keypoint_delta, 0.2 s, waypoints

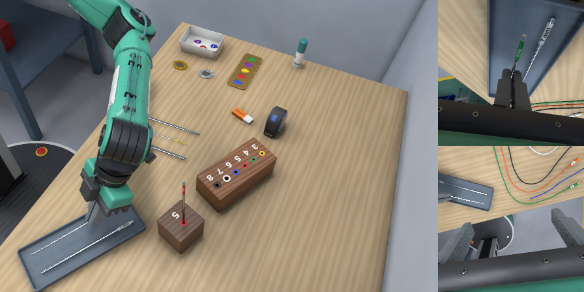R -304 455 166, 0 100 0, -46 0 -89, 110. L -201 732 374, -37 89 -26, 59 1 -81, 3. Camera 783, 6 79 61, 100 -8 0

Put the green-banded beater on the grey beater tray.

R500500500500500500500500500 L501507502496497500501498492
